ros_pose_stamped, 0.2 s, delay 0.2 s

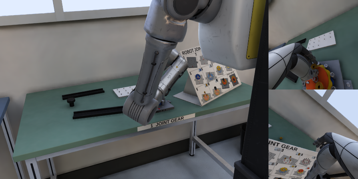R 559 -359 353, 0 0 -100, 100 0 0, 104, tips 9 -10 133, 25 112 135, 7 113 135, -11 113 131. L 530 115 79, 3 0 -100, -88 -48 -3, 15, tips 16 -35 134, 26 -67 135, 7 -68 134, -11 -47 61. Base. Camera -458 552 514, 88 -30 -37, -35 -94 -5
right_pose: {position: {x: 0.5595, y: -0.3593, z: 0.3533}, orientation: {x: -0.707, y: -0.707, z: 0.000, w: 0.001}}
right_gripper: {position: 0.1037}
right_thumb: {thumb_x: 0.0088, thumb_y: -0.0100, thumb_z: 0.1331}
right_index: {index_x: 0.0249, index_y: 0.1123, index_z: 0.1349}
right_middle: {middle_x: 0.0065, middle_y: 0.1127, middle_z: 0.1353}
right_ring: {ring_x: -0.0114, ring_y: 0.1131, ring_z: 0.1313}
left_pose: {position: {x: 0.5299, y: 0.1147, z: 0.0787}, orientation: {x: -0.861, y: 0.508, z: -0.013, w: 0.009}}
left_gripper: {position: 0.0154}
left_thumb: {thumb_x: 0.0161, thumb_y: -0.0354, thumb_z: 0.1337}
left_index: {index_x: 0.0259, index_y: -0.0665, index_z: 0.1349}
left_middle: {middle_x: 0.0065, middle_y: -0.0675, middle_z: 0.1345}
left_ring: {ring_x: -0.0110, ring_y: -0.0466, ring_z: 0.0606}
base: {forward: 0.0000, left: 0.0000, turn_left: 0.000}

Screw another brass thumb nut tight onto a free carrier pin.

right_pose: {position: {x: 0.5595, y: -0.3590, z: 0.3534}, orientation: {x: -0.707, y: -0.707, z: 0.000, w: 0.001}}
right_thumb: {thumb_x: 0.0088, thumb_y: -0.0099, thumb_z: 0.1331}
right_index: {index_x: 0.0249, index_y: 0.1122, index_z: 0.1349}
right_ring: {ring_x: -0.0114, ring_y: 0.1131, ring_z: 0.1314}
left_pose: {position: {x: 0.5299, y: 0.1156, z: 0.0722}, orientation: {x: -0.829, y: 0.559, z: -0.013, w: 0.006}}
left_gripper: {position: 0.0000}
left_thumb: {thumb_x: 0.0141, thumb_y: -0.0524, thumb_z: 0.1287}
left_index: {index_x: 0.0237, index_y: -0.0582, index_z: 0.1323}
left_middle: {middle_x: 0.0062, middle_y: -0.0588, middle_z: 0.1308}
